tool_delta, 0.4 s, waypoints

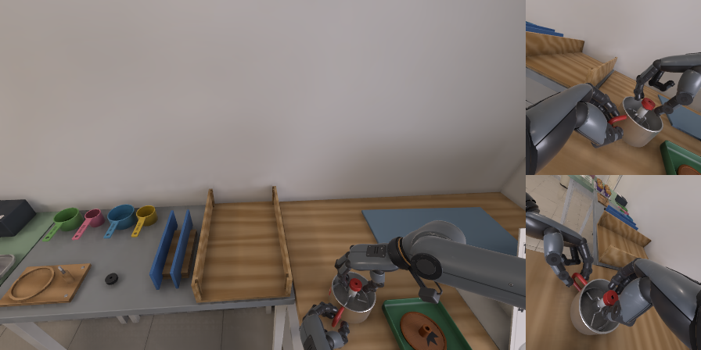R 227 559 324, 0 100 1, -89 0 46, 33, tips 17 22 123, 26 72 125, 6 72 125, -13 40 67. L 174 605 261, 71 50 50, 58 -1 -81, 18, tips 17 -30 123, 25 -64 125, 6 -64 124, -13 -40 67. Base. Camera 649, 0 59 81, 100 0 0

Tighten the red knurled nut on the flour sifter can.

R500499499500501450501t500500500i500499500m500500500r500500500 L500500500500500500501t500500500i500500500m500500500r500500500 B500500500
